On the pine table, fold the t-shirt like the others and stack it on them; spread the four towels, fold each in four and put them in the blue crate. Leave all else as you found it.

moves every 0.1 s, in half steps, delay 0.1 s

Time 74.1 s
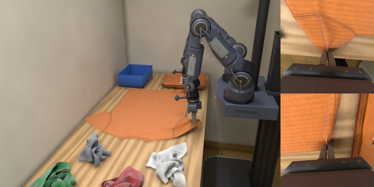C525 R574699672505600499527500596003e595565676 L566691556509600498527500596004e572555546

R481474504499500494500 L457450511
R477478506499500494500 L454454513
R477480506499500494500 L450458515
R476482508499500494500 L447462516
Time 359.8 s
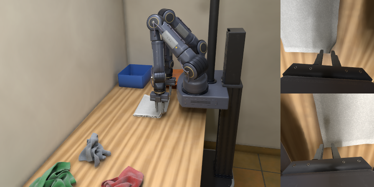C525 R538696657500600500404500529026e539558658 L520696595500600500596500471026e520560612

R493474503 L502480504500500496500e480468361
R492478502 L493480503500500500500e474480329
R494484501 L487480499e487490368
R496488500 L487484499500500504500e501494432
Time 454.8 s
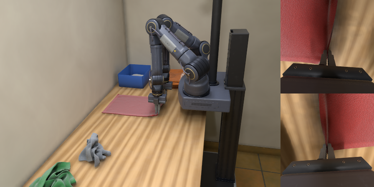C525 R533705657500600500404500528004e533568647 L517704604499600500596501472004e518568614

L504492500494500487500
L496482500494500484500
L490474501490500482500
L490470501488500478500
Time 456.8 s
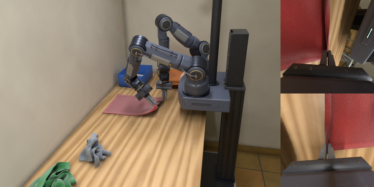C525 R533705657500600500404500528004e533568648 L514689605564571470570430485003e494586578

hold
R504500505500500500509 L500500496497502501510
L500500496497502501504
R505500503501500498510 L503500495499502502508
R506500502501500498505 L504500498499500502500
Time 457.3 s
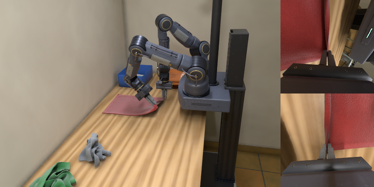C525 R533704657500600500404500528010e533568649 L513689605564570469570430485013e494586578

R506498499500500500503 L506500499499500502507
R508498498 L506500499
R509496497499500502511 L506498499500500500510
R512494496 L506498499
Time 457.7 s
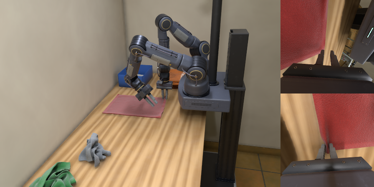C525 R534704657500600500404500528014e534568647 L514689605563571469570430485027e494585578

R514494497502500501514 L506496499500500500504
R513492499 L502492501
R513488499 L495486504
R510486499 L487482509
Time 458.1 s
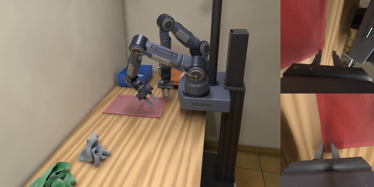C525 R536702656500600500404500528028e536566644 L514688605564571469570430485034e494585578

R508486498 L482478510
R506486499 L480478509501500503500
R504486500 L481480507502500504503
R504484500498500499500 L480480509506500509500
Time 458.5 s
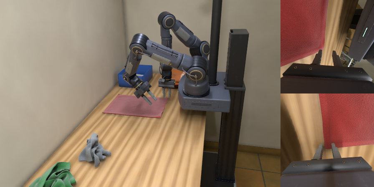C525 R537700656500600500404500528028e538563648 L510684606563571469571431485034e495582578

R503480499 L478480508510498514500
R500476500 L477478506513498518500
R500474500 L478478505513498520500
R500476500 L481482504513500518500
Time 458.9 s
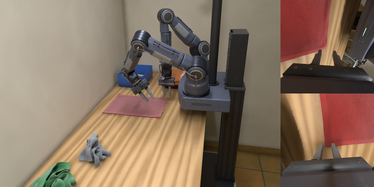C525 R537695656500600500404500528028e538559667 L505680608554581477579441480037e499576574

R499478502 L483484501509500515500
R499482502 L486488500507498512500
R502486501 L490490501505498508500
R503492499 L496494500502500504500
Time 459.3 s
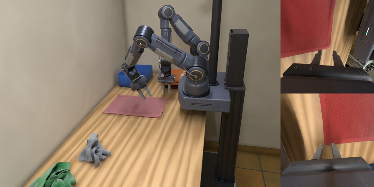C525 R536691656500600500404500528028e540557676 L502677608548586481583449478037e502571571

hold
L502498501502500501500
hold
R502500501
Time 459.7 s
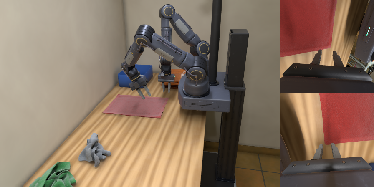C525 R536691656500600500404500527028e540556676 L501677608547587482584450477037e502571570

R491494503 L494500501501500503500
R473488509502500501503 L482500503501500506500
R454480513 L466500504502500508500
R439476518500500500504 L455500507505500510500
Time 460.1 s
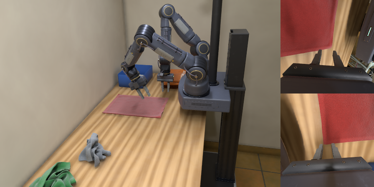C525 R533689657500600500404500527028e541557683 L499677609544588483585453477037e502571570

R424472522 L444500509506500513500
R414474526 L436500511506500516500
R407478526 L431500511508500517500
R407482526500500500504 L428500508508500517500
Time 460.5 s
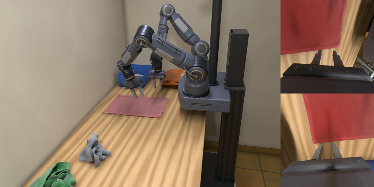C525 R516684662500600500404500528032e542560696 L486677611536592487589462475037e501572570

R404486527 L425500509508500517500
R403490528 L424500511508500517500e487520499
R405494529 L424500511506498516500
R407496526 L424502511506498516500
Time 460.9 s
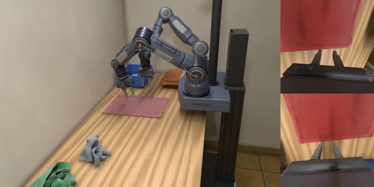C525 R496682668501600500404501528036e538567701 L471677613525597492593474473037e499576570

R404502527500500500500 L424508511505500515500
R404510527499500497500 L422516510504500512500
R406518528498500496500 L424526511503500509500
R409524527499500497500 L424532511502500508500
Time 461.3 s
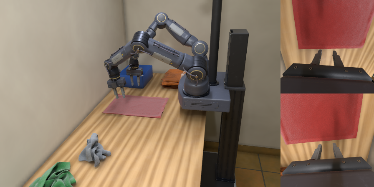C525 R476683674503600499404503528036e530578702 L454680615516599496595483473037e495583574

R409530527499500497500 L422540510502500508500
R413534525499500497500 L425544509502500508500
R421536523499500497500 L431544508502500508500
R432532518 L441540507502500508500
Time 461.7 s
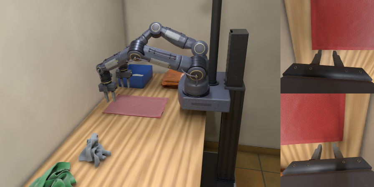C525 R458690679506600498404506527036e520596698 L438689617511599497596488473037e490598580

R448524514500500500500 L455530507
R465518511500500500500 L469522504501500506500
R481510507 L483512504
R493504503
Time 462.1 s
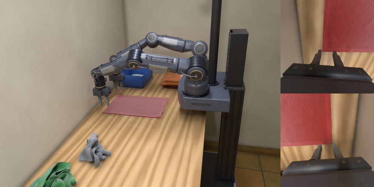C525 R448695682508600498404508527036e516607693 L429695619508600498596492473037e488607584

L500498500
hold
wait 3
R503496499
R501496498
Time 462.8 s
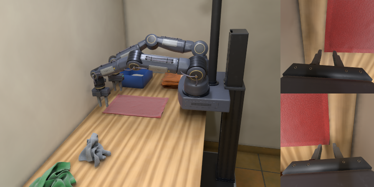C525 R447695682507600498404507527036e516607693 L429695619507600498596492473037e488607585

hold
hold
hold
R503502499 L503502499
R502508497 L503508499
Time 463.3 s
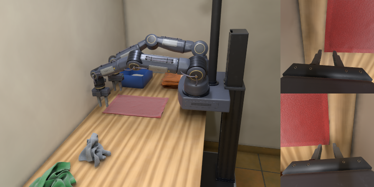C525 R447695682507600498404507527036e515608693 L429695619507600498596492473037e488607585

R500514496 L503514499
R500516496 L503518499
R502518497 L501520498
R502522497 L501520498
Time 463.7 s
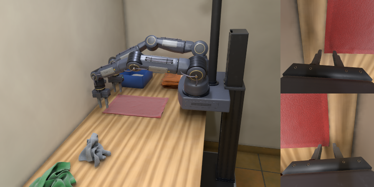C525 R446698681507600498404507527036e515610692 L429699619507600498596492473037e488610585

R501524498 L503522499
R501524498 L502524501
R503520499 L502520501
R503516499 L503518499
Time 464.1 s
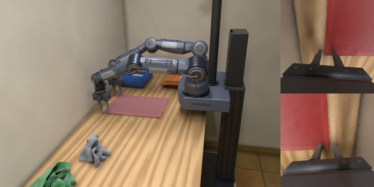C525 R446703681507600498404508527036e514614691 L428704619507600498596492473037e488614586

R503512499 L503512499
R503510499 L503508499
hold
hold
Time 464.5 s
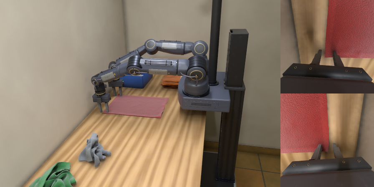C525 R446706681507600498404507527037e514616690 L428706619507600498596492473037e488615586

R503502499500500500497 L503502499500500500497
hold
L504504500500500500494
R504502500
R506502499500500500494 L506502499500500500496
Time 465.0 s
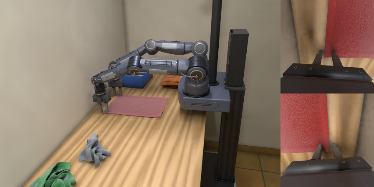C525 R446706681507600498404508527034e514616690 L428706619507600498596492473032e488616587

R507502500 L508502498
R507502500498500499496 L508504498499500497496
R508502498 L508502498
R508502498500500500496 L507502500500502500496
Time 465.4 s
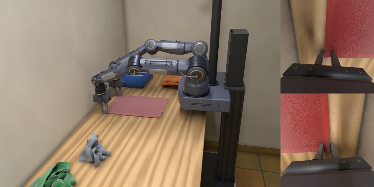C525 R447706681508600497404509527024e514616691 L429706618509600498596491473024e488616586

L510502499
R508502498500500500496 L508502498500500500497
R508502498 L508502498
R508502498501500498497 L508502498500500500496
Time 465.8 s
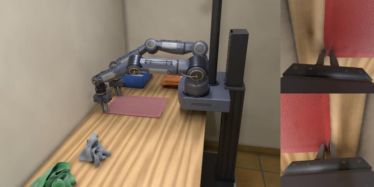C525 R448706681508600497404508527016e514615691 L430706618508600498596491473017e488614586

R508502498 L508502498
R508502498500500500497 L508504498500500500497
R508502498 L508502498
R508502498500500500495 L508502498500500500495
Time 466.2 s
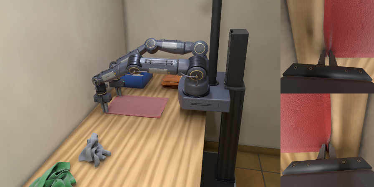C525 R449706680508600497404509527010e515614692 L431706618508600498596491473010e488613585

R508502498500500500495 L509502497500500500495
R508502498 L508502498
R508502498 L508502498
R510502499 L508502498
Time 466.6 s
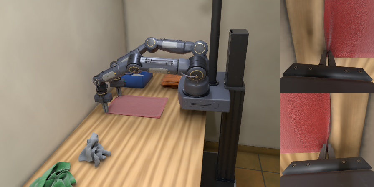C525 R449705680508600497404508527005e515613692 L431706618508600498596492473005e488611584

R508502498501500498490 L507502497500500500490
hold
hold
hold
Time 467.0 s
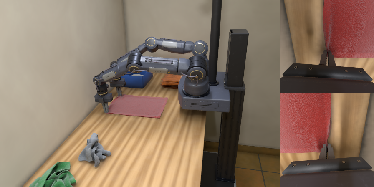C525 R450705680508600498404509527003e515612692 L432706618508600498596492473004e488611584

R507490500 L507490497
R511476498499500502500 L512474496
R516458498e510464521 L518456495499500502500
R521444497 L523444494
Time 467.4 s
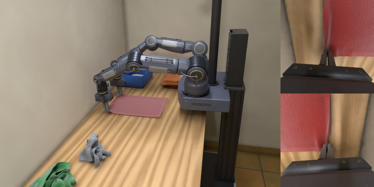C525 R451701680508600497404508527003e516607694 L434701617508600498596492473004e488605582

R527436496502500501500 L531438492501500503500
R533432490 L537434491
R541436488502500501500 L543434489
R548438488 L548438488e523436467
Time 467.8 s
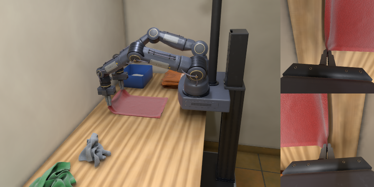C525 R457688678507600498404507527003e521593698 L440688615506600498596493473004e492590576

R554444487499500502500 L554444487500500500500e526440467
R557446485 L557446485
R562452485 L560452484501500503500
R563456483502500501500 L560456484
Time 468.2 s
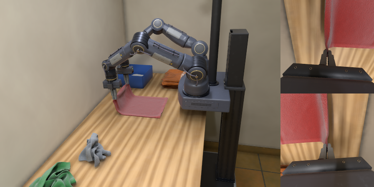C525 R468677675505600498404506527003e529579701 L452677612505600498596494473004e499577569

R564460482 L563460483
R566462483 L566462483
R567466484499500502500 L567466484502500501500
R568472482 L570472483
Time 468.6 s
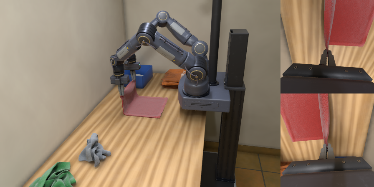C525 R482670671504600499404505527003e538568702 L465670609504600499596495473004e507565564

R574482481 L574482481501498503500
R575492479502498501500 L574492481
R572508480 L574508481499500502500
R571520482e517484499 L573520483
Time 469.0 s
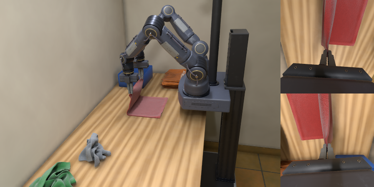C525 R496668667503600499404503527003e545560702 L480668605503600499596497473004e515558560

R570530483499500502500e510490499 L571530482
R567534484501500503500e504492493 L566534483502500501500
R564540482 L563540483
R561544482 L560544484501500503500
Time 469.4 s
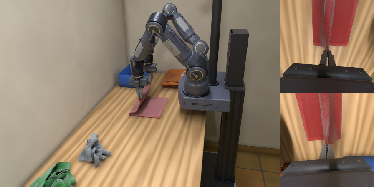C525 R510675664502600500404502527003e546558701 L493675601502600500596498473004e518556560

R557550485499500502500 L559550486
R556552486501500503500 L556552486
R552554486 L551554487501500503500
R549556486 L548556488
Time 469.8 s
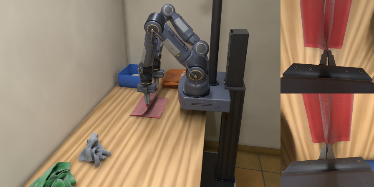C525 R521686660501600500404501527003e542559694 L504686598501600500596499473004e515557566

R540554490 L543554489
R531544492501500503500 L531546492
R525536495 L525536495e490518575
R519526496 L518524495e497512567
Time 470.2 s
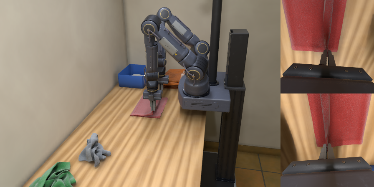C525 R528696659500600500404500527003e535562681 L511696597501600500596499473004e511561582

R511514498 L511512498e501506543
Le501502517
Le499502502
Le499500497
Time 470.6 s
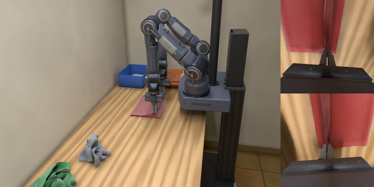C525 R529698658500600500404500527003e534563677 L512698596501600500596499473004e511562587

hold
hold
hold
R504504500 L506506499
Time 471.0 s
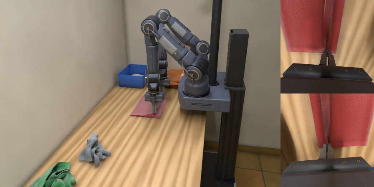C525 R529698658500600500404500527003e534563678 L512698596501600500596499473004e511561587

R507510500 L508512498
R510520499 L511520498
R513526499 L512524496
R513522499 L509520497501500503500
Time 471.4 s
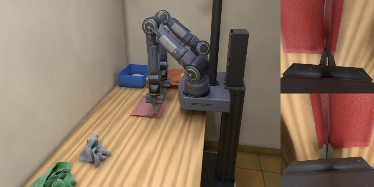C525 R531702658500600500404500527003e531565669 L514702596501600500596499473004e515566606

R508512498e502508423 L505512496
Re503504454
hold
hold
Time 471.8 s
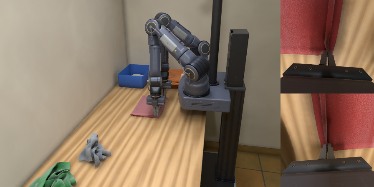C525 R532703658500600500404500527003e532566658 L515704595500600500596500473004e517569613

R502500501
hold
hold
R502500501500500500510
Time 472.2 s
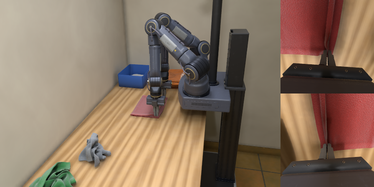C525 R532703658500600500404500527003e532566658 L515703595500600500596500473004e517569613

R503500499500500500504 L503500499
R503500499500500500507 L503500499500500500510
R503498499 L504498498500500500506
R506498499500500500511 L506496499500500500513
